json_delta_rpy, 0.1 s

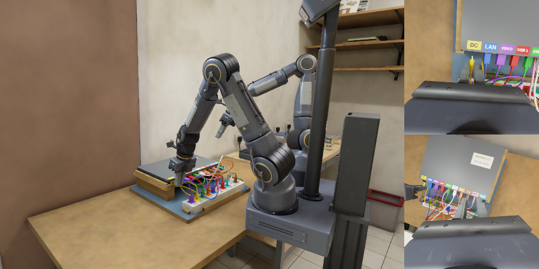R 439 -100 276, 42 18 -89, 23 -97 -9, 22. L 462 184 113, 25 -4 -97, -15 -99 0, 10. Base. Camera -185 984 543, 54 -81 -21, -83 -56 2

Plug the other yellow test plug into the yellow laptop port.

{"right": {"position": {"x": -3.2, "y": -25.3, "z": 4.6}, "rotation": {"roll": -0.5, "pitch": -0.2, "yaw": -0.7}}, "left": {"grip": 0.00}}
